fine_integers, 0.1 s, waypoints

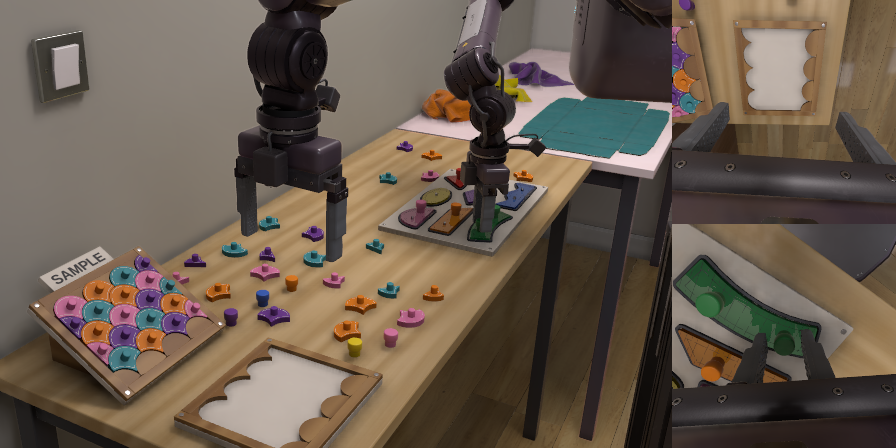R 246 -155 37, 0 0 -100, -33 94 0, 34. L 463 410 235, 0 0 -100, -93 36 0, 110. Base. Camera 251 1197 609, 18 -90 -40, -98 -20 1
24627,-15485,3744,5249,-30958,3,3385,46326,40974,23475,17713,-25925,39,11000,0,0,0

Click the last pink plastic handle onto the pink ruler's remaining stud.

24581,-15511,8146,5262,-31005,51,3385,46331,41018,23445,17699,-25884,58,11000,-50,-74,-4
